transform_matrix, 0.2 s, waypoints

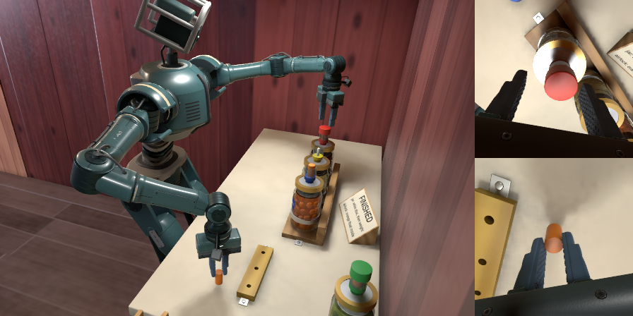R 370 -422 61, 1 0 -100, -83 -55 -1, 20. L 542 236 281, 0 1 -100, 63 -77 -1, 61. Base. Camera 654 -1095 791, -29 83 -47, 94 34 2
right matrix: 0.552 -0.834 0.005 0.370 -0.834 -0.552 0.004 -0.422 -0.001 -0.007 -1.000 0.061; gripper: 0.020
left matrix: 0.773 0.635 -0.003 0.542 0.635 -0.773 0.007 0.236 0.002 -0.007 -1.000 0.281; gripper: 0.061
base: 0.000 0.000 0.000

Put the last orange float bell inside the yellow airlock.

right matrix: 0.552 -0.834 0.006 0.391 -0.834 -0.552 0.003 -0.362 0.000 -0.007 -1.000 0.111; gripper: 0.017
left matrix: 0.774 0.633 -0.007 0.541 0.633 -0.774 -0.001 0.299 -0.006 -0.004 -1.000 0.251; gripper: 0.060
